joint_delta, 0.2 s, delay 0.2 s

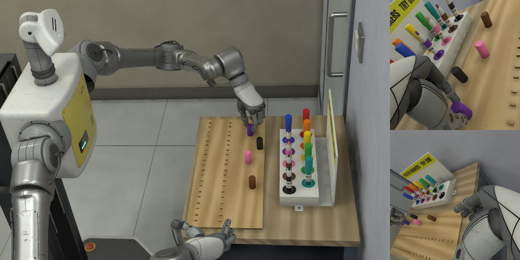R joints 11 72 -5 92 -51 68 -154, 521 -346 177, -27 91 -32, 93 16 -34, 104, tips 9 -10 133, 25 112 135, 6 113 135, -11 113 131. L joints 38 52 -32 120 63 -74 12, 614 201 46, 0 0 -100, -70 72 0, 9, tips 15 -32 135, 17 -66 135, 7 -47 77, -10 -43 68. Torso joints 659. Base. Camera 708 -1314 1269, -14 77 -63, 99 10 -10

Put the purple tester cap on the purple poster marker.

Rt500500500i500500500m500500500r500500500 L560514521506553456525491t500497500i500503499m500500500r500500501
